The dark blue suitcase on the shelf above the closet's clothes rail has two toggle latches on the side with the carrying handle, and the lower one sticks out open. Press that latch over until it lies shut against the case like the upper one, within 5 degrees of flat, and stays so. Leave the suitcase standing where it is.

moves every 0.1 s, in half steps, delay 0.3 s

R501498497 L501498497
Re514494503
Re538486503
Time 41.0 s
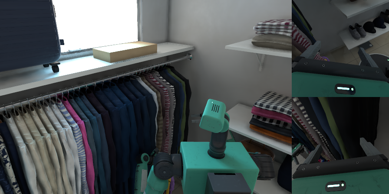C525 R591713605402514517519513597110e660753518 L535755523582545536524530408110e487783427

Re552478504
Re554474503
R503494492501498502500e543478503 L508498503502500499460
R504484479502492504500e513494501 L528490514503502497460
R502472464502486506500 L552482530507504495460
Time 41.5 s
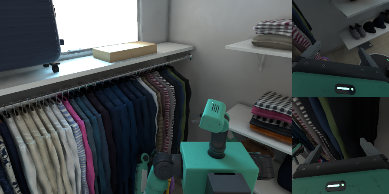C525 R591713605402514517519513597110e667751518 L535755523582545536524530408110e487783427

R501462452502480510500 L571476543509504492460
R503452446504476514500 L585470550510504489460
R505446447505476515500 L589464553510504489470e560518578
R506444454504476518500 L589460553511502486500e567514578
R507444462502476519500 L587458554511502486500e569510573
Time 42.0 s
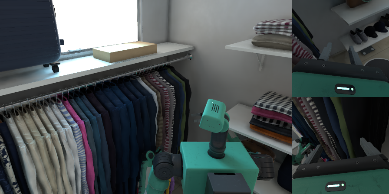C525 R591706597400508505506513599110e672749518 L548751531585539536524533409039e492785436

R509444470502476521500 L585456555513502485500
R510442478501478523500 L584450553513502484500
R511442484500478526500 L581448552513500484500
R514442492500480530500 L577442552513500484500
R515444500499482533500 L572440549514500481500
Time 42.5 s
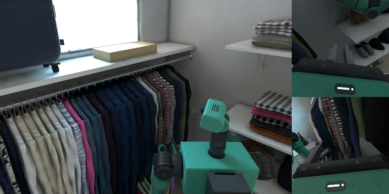C525 R593692587402491483483509598110e668748520 L572741546590524537526540412019e509789456

R517450508497484534500 L563440545514498481500
R517456514495486535500 L554438540512498482500
R519462518494490535500 L546438535510496483500
R520470522494492535500 L538440532510496483500
R521476524492494536500 L534440527510496483500e532484534
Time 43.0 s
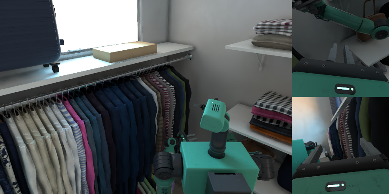C525 R598678588413463468464502593110e657744525 L591725560592505538532545417019e526786471

R519482524490494537500 L528440525511496484500e508486538
R519488524489496535500 L518444521511496484500e502486534
R521494524489498535500 L512446519509496485500e498488531
R525502522489498535500 L511444515508494483500e496488530
R524506520489498535500 L509446511509494485500e505488526
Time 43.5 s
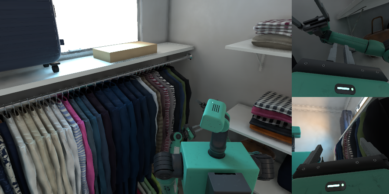C525 R604671595433434466458496591110e646743527 L601710569590487541542547422019e536782481

R523512518487500536500 L505448511507496486500
R523518514487500536500 L501448508507496486500
R523522512487500534500 L499448507507494486500e501488522
R524524509487502534500 L496452506507494486500e485490526
R523532507485502535500 L493454503508494488500e496490521
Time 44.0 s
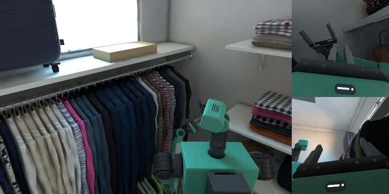C525 R610674601459413474460492591110e635744525 L603696573586472543551546428019e537779488

R524536505485502535500 L492452501508496488500
R527540501487502534500 L492452501507496486500
R525540498486502532500 L492456501505496487500
R520536496488502527500e478516479 L491466500505496491500e501492513
R513526494493502518500e494512487 L492476497504496494500e489494514
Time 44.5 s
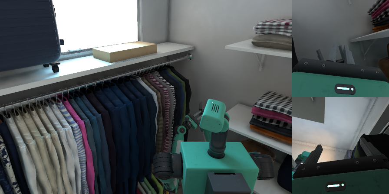C525 R617683604489401487464492593110e623750519 L602683575579459545560544433019e538776493

R507514497496500511500e501504497 L495488498
hold
L501498497
hold
hold
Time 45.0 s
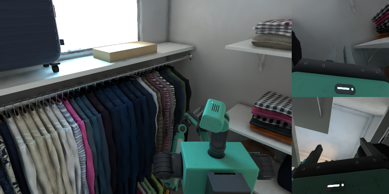C525 R621690604507400495466493594110e618754514 L600676576575453546565542436019e539774495

hold
R500494496 L500496496
hold
L500496496
R500498496
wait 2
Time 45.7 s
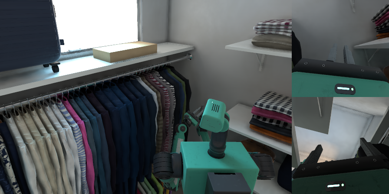C525 R621690604507400495466493594110e618754513 L600676575575453546565542436019e540774495

R500494496 L500494496
R500484496e502482506 L500486496e497488503
R499472498e503468507 L499474498e496474502
R499460498e503456507 L499462498e496462502
R500454496e502454506 L500452496e500456504
R500444496e501452506 L500444496e504452509
R500448496e502454506 L501450497e501454508
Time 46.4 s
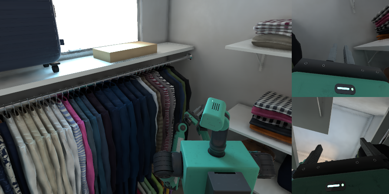C525 R621687604507400495466493594110e617752513 L600673575575453546565542436019e540771495

R501456497e502454506 L501456497e499458503
R499460498e502454506 L501458497e498458501
R499456498e502452506 L500456496e498458501
R500456496e502452506 L500456496e496458502
R500456496e502452506 L498458496e496458502
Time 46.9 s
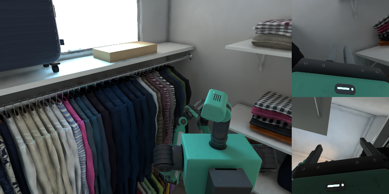C525 R621674604507400495466493594110e617740513 L600660575575453546565542437019e540759496

R500456496e504454505 L499458498e498458501
R501454497e505452507 L501456497e499456503
R501454497e503452507 L501454497e500456504
R501456497e502452506 L500454496e497458503
R498458496e502452506 L500456496e497458503
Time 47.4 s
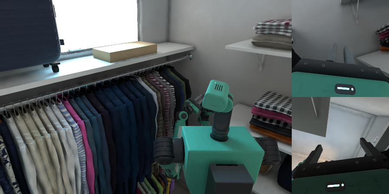C525 R621661604507400495466493594110e617726513 L600648575575453546565542436019e540745496

R498458496e502452506 L501458497e496458502
R500462496e504454505 L499462498e496460500
R501470497e506456504 L498470496e493464494
R501482497e505472507 L500484496e494478496
L501494497
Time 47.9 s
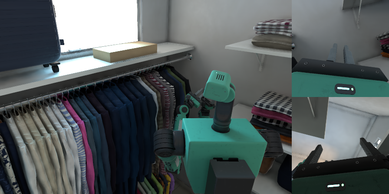C525 R621650604507400495466493594110e617715513 L600636575575453546565542436019e540734496

hold
hold
hold
hold
L497466497507494495500e501490517
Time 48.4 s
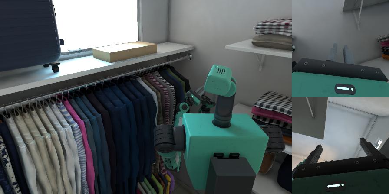C525 R621647604507400495466493594110e618712513 L600634575575453546565542436019e539732495

R498498496 L491436500514486492500e493480534
L481410502520480487500e506472539
L471398499522478481500e508468544
L462392493524480479500e505466546
L451394488524480479500e511464541
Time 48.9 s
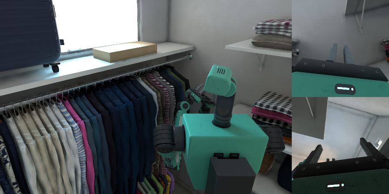C525 R621647604507400495466493594110e617712513 L600627576571448547569543442019e539730498

L443396485521480478500e521464534
L437402481521482478500e521466532
L431406478520484476500e516466532
L427410477517486475500e512464532
L422414477517486475500e507464532
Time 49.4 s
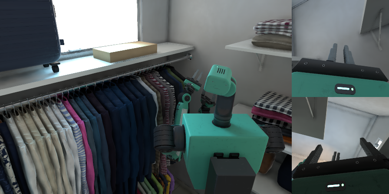C525 R621647604507400495466493594110e617712513 L588600575551427546586538465019e544721508

L419418474517488475500
R500498496 L416422473516488476500
L416426471516490476500
L413430470515490474500
L410432469515490474500
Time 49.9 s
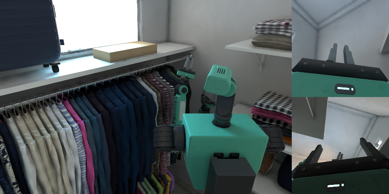C525 R621647604507400495466493594110e617712513 L566574569525410536597520484019e549709518

L409434467515492474500
L408438468513492475500
L406442469512494473500
L403444468512494473500
L403446468512494473500
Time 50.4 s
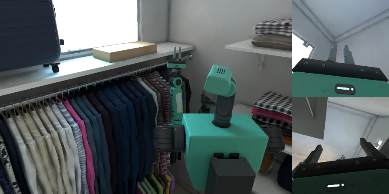C525 R621647604507400495466493594110e617712513 L544558563503403526600501494019e551699524

L401448467511494471500
L401452467511494471500
L401454467511494471500
L400458470511494471500
L397460469511494471500
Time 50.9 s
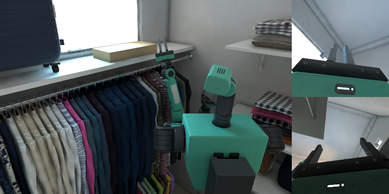C525 R621647604507400495466493594110e617712513 L518543556477404514597477498019e556683531

L397462469511496469500
L395464469510496467500
L397468469510496467500
L397470469510496467500
L394474472510496467500
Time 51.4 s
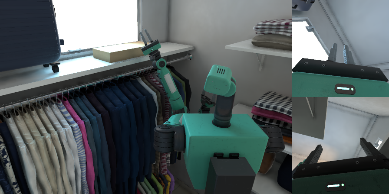C525 R621647604507400495466493594110e617712513 L490532548452412502588452499019e556663537

L392478473509496466500e470414506
L391482475508496464500e470412502
L395484474508498464500
L400488476508498464500
L403492479508496464500
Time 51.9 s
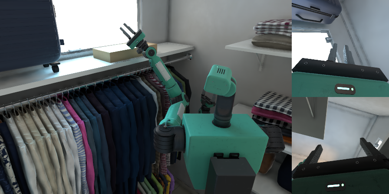C525 R621647604507400495466493594110e617712513 L461525542428431493569428497019e552639539

L405496482506496463500
L408502483506496463500
L413506486506498463500
L418508488505498465500
L426510491505496465500
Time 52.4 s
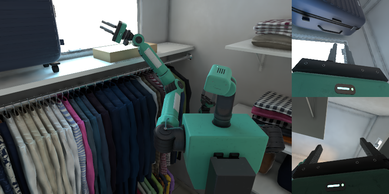C525 R621647604507400495466493594110e617712513 L433523537409460485541409493019e540617538

L430516494504496463500
L434520498502498464500
L438522499502498464500
L444526502502496464500
L450528504500496465500
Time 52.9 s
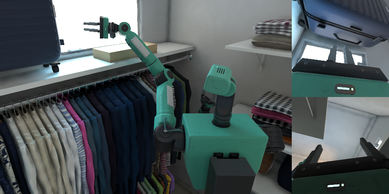C525 R621647604507400495466493594110e617712513 L409527535402497480505401489019e520597531

L459530507500498470500
L467526505500498474500
L478520505499498478500
L488516503500498485500
L497508499500500491500
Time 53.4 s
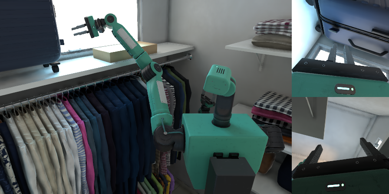C525 R620647604507400495466493594110e617712513 L394535537407528477475404488019e502586522

hold
hold
hold
hold
hold
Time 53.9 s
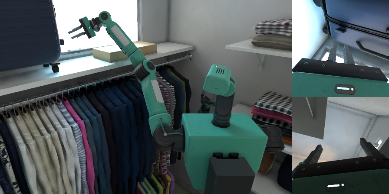C525 R621647604507400495466493594110e618712513 L391538538410537476465407488019e497584519

hold
L507498495
hold
hold
hold
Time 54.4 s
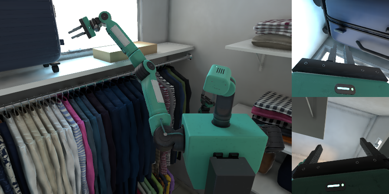C525 R621647604507400495466493594110e618712513 L391538538410537476465407488019e497584519

L502498495
L492502492
L476512489
L462518482
L458514475
L466504467
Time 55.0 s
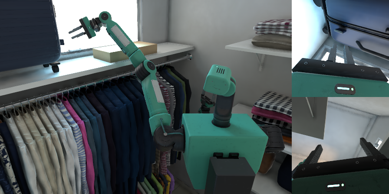C525 R621647604507400495466493594110e618712513 L391538538410537476465407488019e497584519

L478498459
L493496453e507496497
L505496447
L511498450
L508502457
